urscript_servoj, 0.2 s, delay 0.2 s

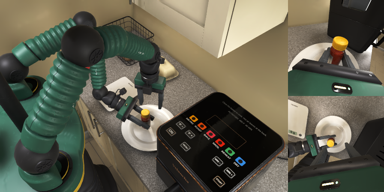R joints -6 33 15 100 -11 48 165, 490 -59 220, 0 0 -100, 66 -75 0, 70. L joints 9 73 18 121 134 61 -22, 483 -49 81, 54 -74 -40, -81 -59 0, 42. Torso joints 832. Base. Camera 168 -630 983, 31 60 -74, 87 -49 -4
servoj([-0.1044, 0.5758, 0.2689, 1.7530, -0.1947, 0.8337, 2.8779]) # right
rq_move(92) # right
servoj([0.1582, 1.2679, 0.3064, 2.1041, 2.3469, 1.0707, -0.3922]) # left
rq_move(157) # left
set_torso([0.832])
set_base([0.000, 0.000, 0.0000])

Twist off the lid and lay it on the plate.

servoj([-0.2442, 0.6192, 0.1460, 1.7886, -0.1233, 0.7388, 2.8714]) # right
rq_move(109) # right
servoj([0.1596, 1.2658, 0.3062, 2.1061, 2.3457, 1.0710, -0.3916]) # left
rq_move(179) # left
set_base([0.000, 0.000, -0.0001])
